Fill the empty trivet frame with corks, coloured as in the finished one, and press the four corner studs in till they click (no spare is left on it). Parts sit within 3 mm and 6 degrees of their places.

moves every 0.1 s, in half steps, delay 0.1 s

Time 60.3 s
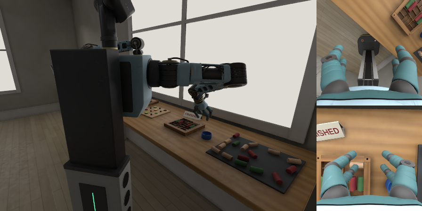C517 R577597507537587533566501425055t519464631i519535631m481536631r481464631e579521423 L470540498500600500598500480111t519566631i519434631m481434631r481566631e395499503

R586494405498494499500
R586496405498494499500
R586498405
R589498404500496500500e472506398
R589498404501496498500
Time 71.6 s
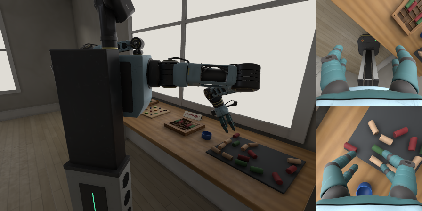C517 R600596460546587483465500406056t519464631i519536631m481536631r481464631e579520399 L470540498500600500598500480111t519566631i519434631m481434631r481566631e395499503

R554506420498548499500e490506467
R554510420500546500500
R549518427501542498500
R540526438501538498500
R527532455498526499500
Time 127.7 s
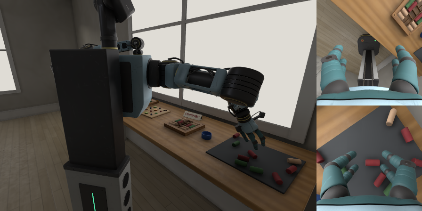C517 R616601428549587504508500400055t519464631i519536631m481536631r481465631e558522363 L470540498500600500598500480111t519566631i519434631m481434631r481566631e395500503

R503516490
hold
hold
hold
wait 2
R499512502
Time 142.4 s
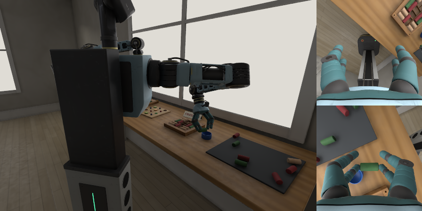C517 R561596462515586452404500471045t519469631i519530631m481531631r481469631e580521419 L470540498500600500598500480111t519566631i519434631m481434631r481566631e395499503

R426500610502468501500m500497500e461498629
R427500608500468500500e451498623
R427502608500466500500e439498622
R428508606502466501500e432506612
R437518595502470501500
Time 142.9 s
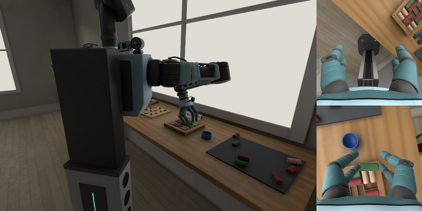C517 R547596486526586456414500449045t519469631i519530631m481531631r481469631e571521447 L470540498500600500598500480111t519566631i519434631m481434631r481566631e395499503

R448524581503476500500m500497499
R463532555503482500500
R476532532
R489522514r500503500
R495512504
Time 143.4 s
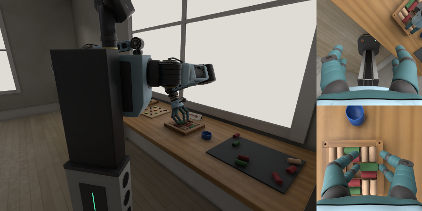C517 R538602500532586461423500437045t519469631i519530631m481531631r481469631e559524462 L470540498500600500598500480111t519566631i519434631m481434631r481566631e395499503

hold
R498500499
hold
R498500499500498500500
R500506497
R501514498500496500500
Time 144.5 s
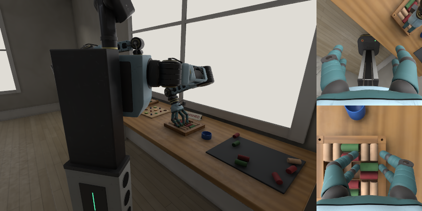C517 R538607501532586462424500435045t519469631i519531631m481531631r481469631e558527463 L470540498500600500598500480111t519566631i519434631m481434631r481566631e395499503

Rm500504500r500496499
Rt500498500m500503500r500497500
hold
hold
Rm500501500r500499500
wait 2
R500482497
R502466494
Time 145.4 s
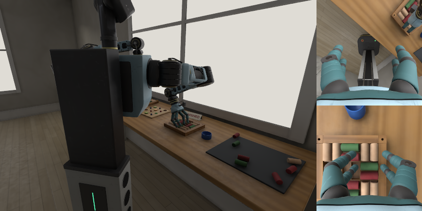C517 R538608501532587462424500435056t519464631i519536631m481535631r481464631e558527463 L470540498500600500598500480111t519566631i519434631m481434631r481566631e395499503

R517448485
R536444470
R566450447500502500500
R589464430
R603478418498504499500
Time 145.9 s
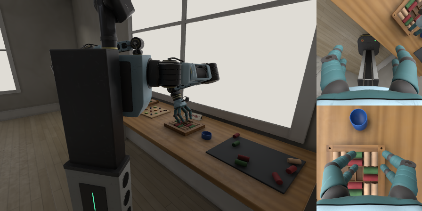C517 R544598497532587462424500435056t519464631i519536631m481536631r481464631e564522457 L470540498500600500598500480111t519566631i519434631m481434631r481566631e395499503

R609490414498504499500
R609496414498504499500
R609498414
R609498414498504499500
R609498414
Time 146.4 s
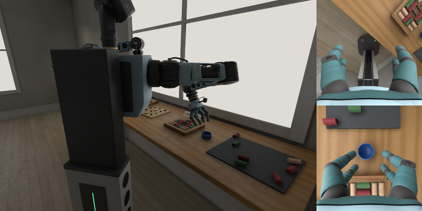C517 R567596479531587462422500437056t519464631i519536631m481536631r481464631e577520434 L470540498500600500598500480111t519566631i519434631m481434631r481566631e395499503

R610498413
R611500414498502499500
R610504416498502499500
R607510416498504499500
R596518425
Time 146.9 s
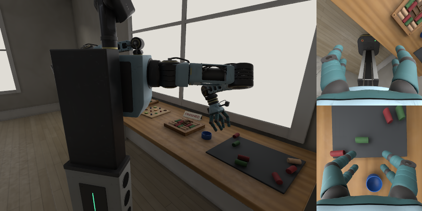C517 R591596460530587461421499439056t519464631i519536631m481536631r481464631e580521411 L470540498500600500598500480111t519566631i519434631m481434631r481566631e395499503

R580528438500502497500
R554534459
R532536474
R514526488
R504512495
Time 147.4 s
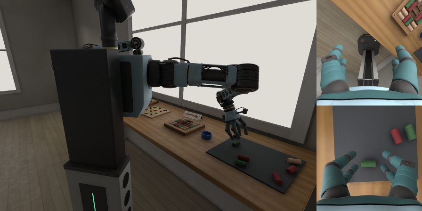C517 R607602448530587460420499440056t519464631i519536631m481536631r481464631e579521402 L470540498500600500598500480111t519566631i519434631m481434631r481566631e395500503

hold
hold
R498510499
R497522500t500505500i500495500m500495500r500505500
R497528500
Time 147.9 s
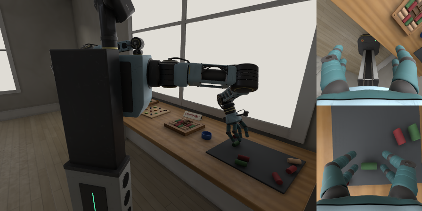C517 R608606448530586460420500440054t519465631i519535631m481535631r481465631e579521404 L470540498500600500598500480111t519566631i519434631m481434631r481566631e395499503

R497526500503500500500t500501500i500499500m500499500r500501500
R498518499t500504499i500494499m500493499r500506499
R497512498t500501500i500500501m500499500r500500501
Rt500504500i500495500m500495500r500505500
R498502499t500500501i500500501m500500501r500500501
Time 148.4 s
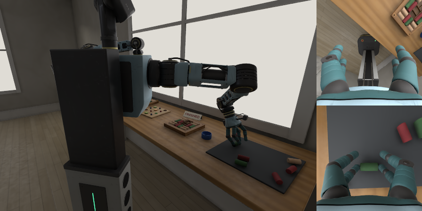C517 R608610448530587461420501440045t519470631i519531631m481531631r481468631e580522405 L470540498500600500598500480111t519566631i519434631m481434631r481566631e395499503

Rr500501500
Ri500501500
Rm500499500
Rm500499499r500502500
hold
hold
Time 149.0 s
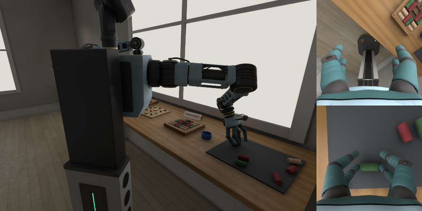C517 R608610448530587461420501440045t519469631i519530631m481532631r481469631e580522405 L470540498500600500598500480111t519566631i519434631m481434631r481566631e395499503

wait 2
Rm500498500
R497494498
R497482498r500502499
R496464502
R487446513
R475436529
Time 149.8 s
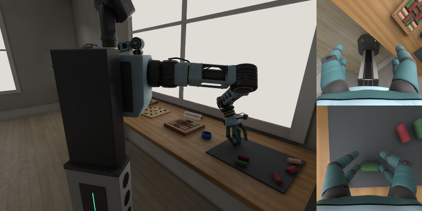C517 R608608448530587461420501440045t519469631i519531631m481531631r481469631e579522404 L470540498500600500598500480111t519566631i519434631m481434631r481566631e395500503

R455440556
R439450579m500497500
R428468596497498500500e505492589 Le503500500
R424482603r500502500
R422490604500498500500
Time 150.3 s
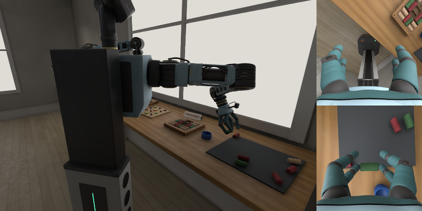C517 R598597461530587461420500440045t519469631i519531631m481531631r481469631e580521411 L470540498500600500598500480111t519566631i519434631m481434631r481566631e395500503

R421494603500498500500
R418496603
R419498602502498501500r500502500
R418500603502498501500
R420500605
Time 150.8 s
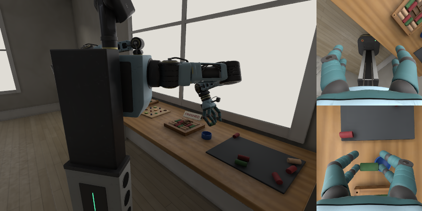C517 R582596484531586460421500439045t519469631i519531631m481531631r481469631e577520435 L470540498500600500598500480111t519566631i519434631m481434631r481566631e395499503

R421500603500496500500
R421498603r500503500
R419502602m500497499
R422508602503498500500
R429518589
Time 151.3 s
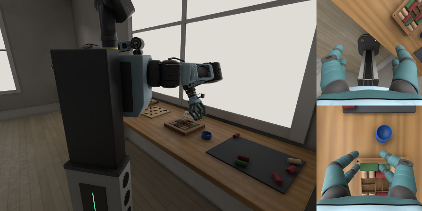C517 R565596507531586460422499437045t519469631i519531631m481531631r481469631e563522458 L470540498500600500598500480111t519566631i519434631m481434631r481566631e395499503

R441524573503498500500r500503500
R461532548m500498500
R478532529
R491522511
hold
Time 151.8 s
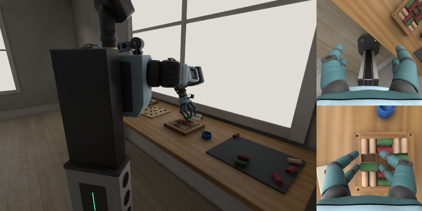C517 R554602522531586461423499437045t519469631i519531631m481531631r481469631e547528472 L470540498500600500598500480111t519566631i519434631m481434631r481566631e395499503

R500500497501498498500r500503500
hold
R500498497
R500500497
R502508497500498500500r500503499
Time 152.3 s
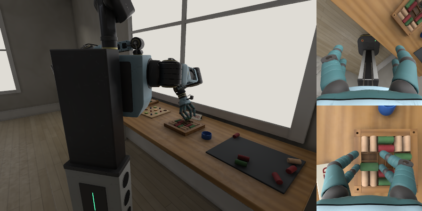C517 R554603523532586461423500436045t519469631i519531631m481531631r481469632e546529472 L470540498500600500598500480111t519566631i519434631m481434631r481566631e395499503

R502514497
R501520496
R498520496
R498516496
Rt500495500i500506500m500502500r500497500
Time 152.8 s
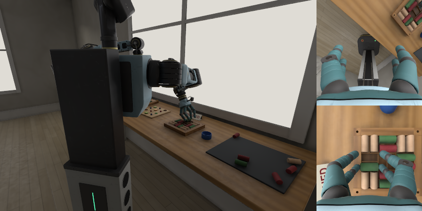C517 R554606522532586462424500435045t519469631i519531631m481531631r481469631e545531472 L470540498500600500598500480111t519566631i519434631m481434631r481566631e395499503

R498502499m500503500r500496500
R498500499m500504500r500496500
Ri500502500r500497500
Rt500499500
R498498496m500502500r500498500
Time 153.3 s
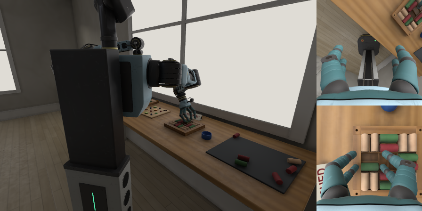C517 R554608523532586462424500435055t519465631i519536631m481535631r481465631e544532472 L470540498500600500598500480111t519566631i519434631m481434631r481566631e395499503

Rm500501500
hold
hold
R500482497
R501466496
R514450485
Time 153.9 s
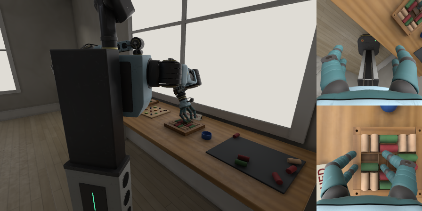C517 R554607522532586462424500435055t519464631i519536631m481536631r481464631e544531472 L470540498500600500598500480111t519566631i519434631m481434631r481566631e395499503

R533444470e548458477
R559450449
R582462432
R595476422
R601486418
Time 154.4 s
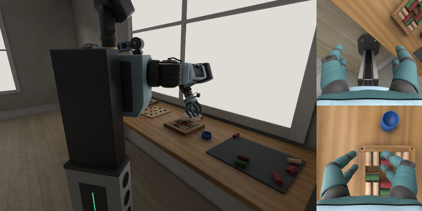C517 R565597514533587462424500435055t519464631i519536631m481536631r481464631e557523465 L470540498500600500598500480111t519566631i519434631m481434631r481566631e395499503

R602494417
R602496417
R601498418
R601498418
R601498418
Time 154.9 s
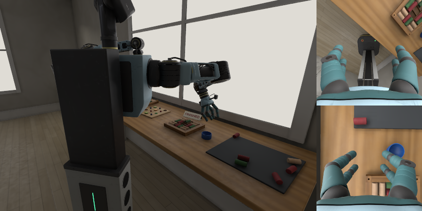C517 R588596496532587462424500435055t519464631i519536631m481536631r481464631e571520447 L470540498500600500598500480111t519566631i519434631m481434631r481566631e395499503

R602498417
R601504418
R598510422
R588520429
R572528442
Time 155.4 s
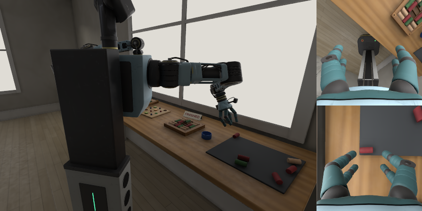C517 R612598478532587462424499435055t519464631i519536631m481536631r481464631e578521429 L470540498500600500598500480111t519566631i519434631m481434631r481566631e395499503

R549534459
R527534475
R510522487
R502510494
hold
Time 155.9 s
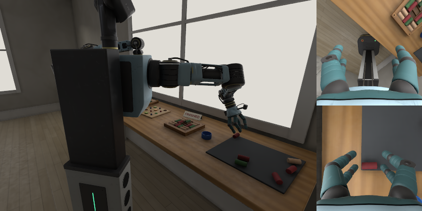C517 R619604472532586462424500435055t519464631i519536631m481536631r481464631e578522428 L470540498500600500598500480111t519566631i519434631m481434631r481566631e395499503

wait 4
R496498499
hold
hold
hold
R497510500
R498520499500498500500t500505500i500495500m500495500r500505500
R497528498
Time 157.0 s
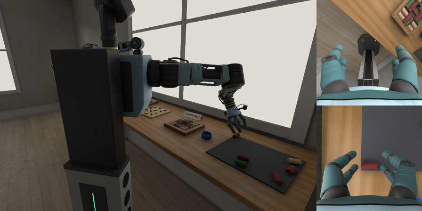C517 R618605472532587462424500435055t519464631i519536631m481536631r481464631e578523428 L470540498500600500598500480111t519566631i519434631m481434631r481566631e395499503

R497526498t500501500i500498500m500498500r500502500
R497518498t500505499i500492499m500492499r500508499
R497512498t500501500i500499500m500499500r500502500
Rt500501500
R498502499
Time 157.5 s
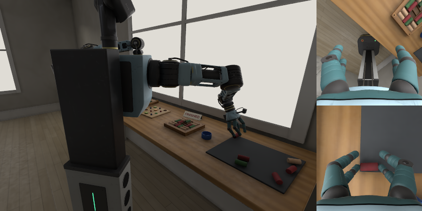C517 R618610472533586462424500435043t519470631i519529631m481530631r481469631e578524430 L470540498500600500598500480111t519566631i519434631m481434631r481566631e395499503

Ri500501500
Rm500499500
hold
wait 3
R497480498m500498500
R494462501
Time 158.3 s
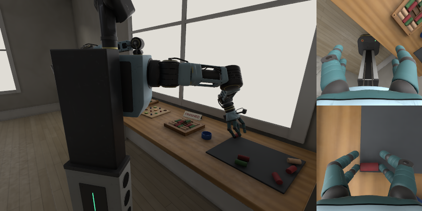C517 R618610472533587462424500435045t519470631i519531631m481532631r481469631e578525430 L470540498500600500598500480111t519566631i519434631m481434631r481566631e395499503

R483442509r500502500e505476491
R466434522
R436438544
R411450563500502500500
R393468577
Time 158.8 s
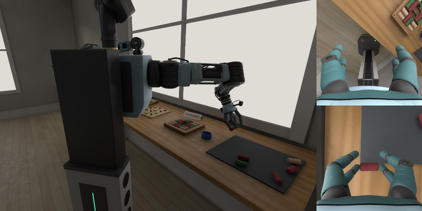C517 R610598479533587462424500435045t519470631i519531631m481531631r481469631e578520430 L470540498500600500598500480111t519566631i519434631m481434631r481566631e395500503

R385482581
R384494582m500498500r500502500
R385498581
R385498581
R383500579m500497499
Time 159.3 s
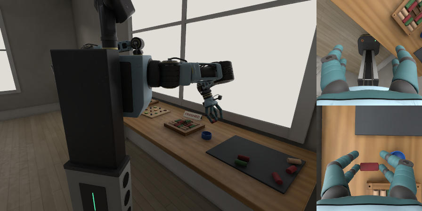C517 R588596495533586462424500435045t519470631i519531631m481531631r481469631e573520443 L470540498500600500598500480111t519566631i519434631m481434631r481566631e395499503

R384502582e436506590
R386508579502502501500r500503499
R397516572
R414524560
R438530541
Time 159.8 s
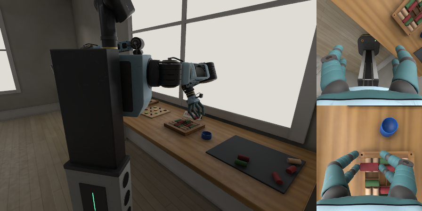C517 R564598513532586461423500436045t519470631i519531631m481531631r481469631e560522461 L470540498500600500598500480111t519566631i519434631m481434631r481566631e395499503

R463532525
R481524511
hold
hold
Rr500503500
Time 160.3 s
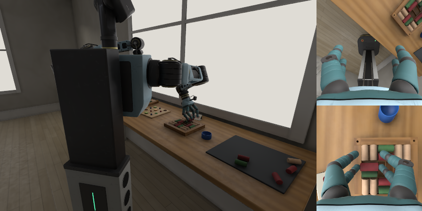C517 R558603518532587462423500436045t519470631i519531631m481531631r481469631e552527468 L470540498500600500598500480111t519566631i519434631m481434631r481566631e395499503

hold
Rm500497500
hold
R500498497
R501498496
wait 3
R497506498498500499500
R497514498m500497500
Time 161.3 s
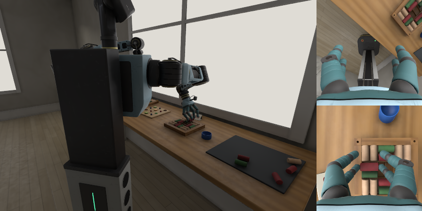C517 R558603517532587462423500436045t519470631i519531631m481531631r481469631e553527468 L470540498500600500598500480111t519566631i519434631m481434631r481566631e395499503

R497520498
R497522498
R500516497
R500510497t500494500i500505500m500503500r500497500
Rm500504500r500496500
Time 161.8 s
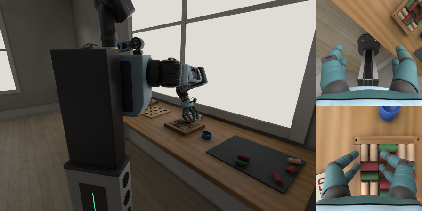C517 R558607517532586461423500436045t519470631i519531631m481531631r481469631e551529469 L470540498500600500598500480111t519566631i519434631m481434631r481566631e395499503

R497500498m500504500r500496500
Rm500503500r500497500
Rr500498500
hold
hold
R500482497
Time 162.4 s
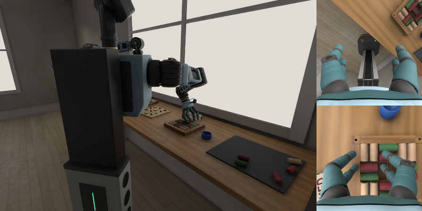C517 R558608517532586461423500436056t519464631i519535631m481535631r481465631e551529469 L470540498500600500598500480111t519566631i519434631m481434631r481566631e395499503

R502464494
R511448479
R526444457500502500500
R548450428500504500500
R564462403
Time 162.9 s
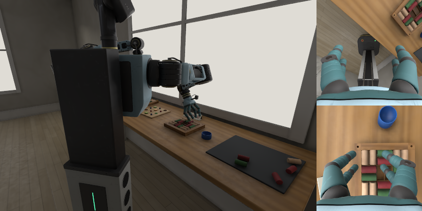C517 R561600513532586462423500436056t519464631i519535631m481535631r481465631e556525465 L470540498500600500598500480111t519566631i519434631m481434631r481566631e395499503

R575478389500504500500
R577490383497506500500
R579496381497506500500
R579498381497506500500
R579498384
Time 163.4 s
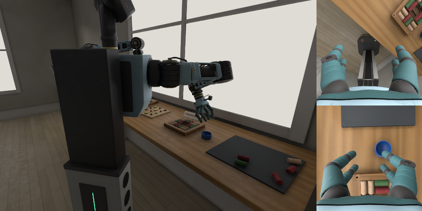C517 R577596490531587461421500438056t519464631i519535631m481535631r481465631e573520444 L470540498500600500598500480111t519566631i519434631m481434631r481566631e395499503

R577498383498506499500
R577498383
R577498383498506499500
R579498384
R579498384500504500500
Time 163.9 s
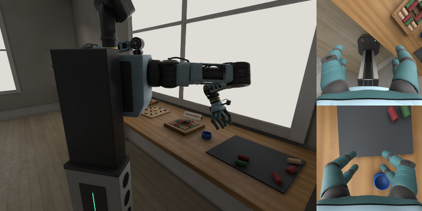C517 R596596462529587460419500442056t519464631i519535631m481535631r481465631e580520413 L470540498500600500598500480111t519566631i519434631m481434631r481566631e395499503

R577498383500504500500
R577498383498506499500e482512403
R576498384
R576498384498504499500
R577498383498504499500
